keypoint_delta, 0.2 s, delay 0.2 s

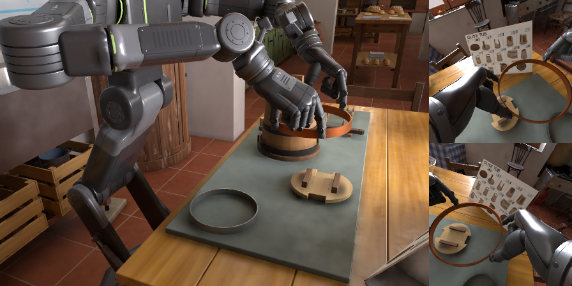R 159 262 651, 20 93 31, 85 -1 -53, 55, tips 11 -1 125, 13 93 126, 6 45 62, -10 43 56, -22 42 51. L 240 263 783, -19 93 -32, -85 0 52, 56, tips 12 2 125, 13 -94 126, 6 -45 63, -10 -42 56, -22 -42 51. Base. Camera 1315, -1 41 91, 100 2 0

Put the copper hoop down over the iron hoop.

R512466597512499493487500509t506509501i502493501m500499500r500500500l501499500 L509466592511499493484500508t504492502i502508501m500500500r499500501l501501501 B500500500
